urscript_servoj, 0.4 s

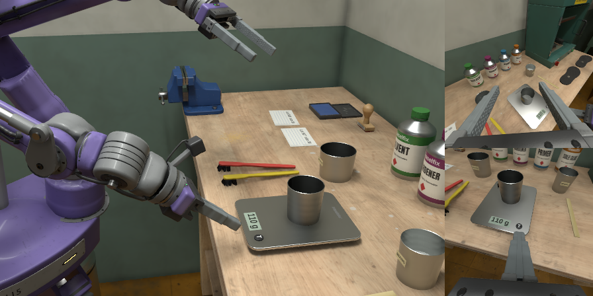R joints -25 0 110 30 41 132, 428 140 65, 43 62 -66, 82 -57 0, 0. L joints 45 -32 66 62 46 116, 355 335 324, 87 5 -49, 10 -99 9, 80. Torso joints 224. Camera 802 -401 531, -53 73 -44, 81 59 0
servoj([-0.4388, 0.0045, 1.9257, 0.5283, 0.7220, 2.3052]) # right
rq_move(255) # right
servoj([0.7873, -0.5562, 1.1580, 1.0902, 0.7994, 2.0290]) # left
rq_move(0) # left
set_torso([0.224])

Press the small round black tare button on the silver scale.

servoj([-0.4817, 0.1159, 1.9434, 0.4852, 0.7013, 2.3619]) # right
rq_move(250) # right
